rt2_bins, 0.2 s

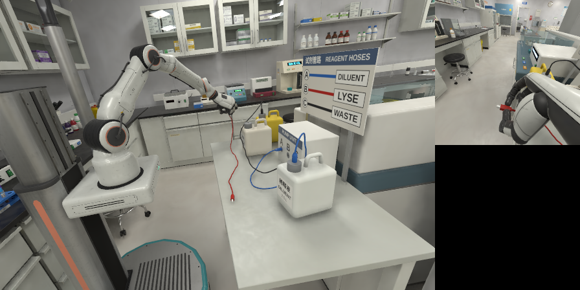R 636 593 171, 10 48 -87, 97 -23 -2, 0, tips 25 50 154, 29 80 157, 9 64 89, -15 61 80, -32 59 72. Base. Camera 370 -725 495, 11 92 -38, 98 -17 -11

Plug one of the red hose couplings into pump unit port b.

0 109 100 139 129 129 105 255 128 128 128 128 128 128 128 128 128 128 128 128 128 128 128 128 128 128
